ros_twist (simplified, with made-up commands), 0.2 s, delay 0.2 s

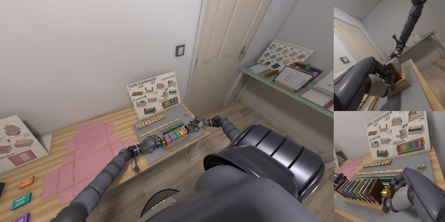R 384 -436 67, 7 86 -50, 100 -8 1, 10, tips 16 29 124, 15 63 126, 7 45 65, -10 42 57, -21 41 52. L 402 -188 62, -6 -71 -71, 6 70 -71, 5, tips 15 -37 125, 21 -57 125, 4 -56 125, -13 -58 122, -28 -59 109. Base. Head -34 49. Camera 115 -44 759, 55 -37 -75, -57 -83 0

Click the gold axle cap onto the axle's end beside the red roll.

right_twist: {linear: {x: 0.000, y: 0.018, z: -0.001}, angular: {x: 0.00, y: 0.00, z: 0.00}}
right_gripper: {position: 0.000}
right_thumb: {thumb_x: 0.000, thumb_y: 0.000, thumb_z: 0.000}
right_index: {index_x: 0.000, index_y: 0.000, index_z: 0.000}
right_middle: {middle_x: 0.000, middle_y: 0.000, middle_z: 0.000}
right_ring: {ring_x: 0.000, ring_y: 0.000, ring_z: 0.000}
right_little: {little_x: 0.000, little_y: 0.000, little_z: 0.000}
left_twist: {linear: {x: 0.000, y: -0.004, z: -0.001}, angular: {x: 0.00, y: 0.00, z: 0.00}}
left_gripper: {position: 0.005}
left_thumb: {thumb_x: 0.000, thumb_y: 0.000, thumb_z: 0.000}
left_index: {index_x: 0.000, index_y: 0.000, index_z: 0.000}
left_middle: {middle_x: 0.000, middle_y: 0.000, middle_z: 0.000}
left_ring: {ring_x: 0.000, ring_y: 0.000, ring_z: 0.000}
left_little: {little_x: 0.000, little_y: 0.000, little_z: 0.000}
cmd_vel: {linear: {x: 0.000, y: 0.000}, angular: {z: 0.00}}
head: {pan: 0.00, tilt: 0.00}
